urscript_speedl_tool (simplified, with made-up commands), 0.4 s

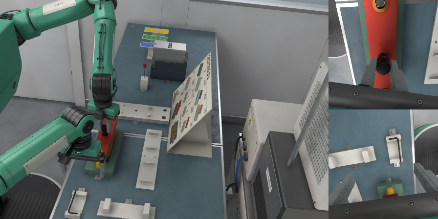R -192 860 721, 0 100 -1, -100 0 9, 110. L -164 932 1001, 0 100 1, 95 0 -31, 24. Base. Camera 1070, 5 63 77, 100 -7 0

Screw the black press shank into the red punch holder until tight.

right: speedl(in_tool([0.000, 0.000, 0.000, 0.00, 0.00, 0.00]), a=5)
right: rq_move(0)
left: speedl(in_tool([0.000, 0.000, 0.001, -0.02, 0.00, 1.26]), a=5)
left: rq_move(255)
set_base([0.000, 0.000, 0.000])
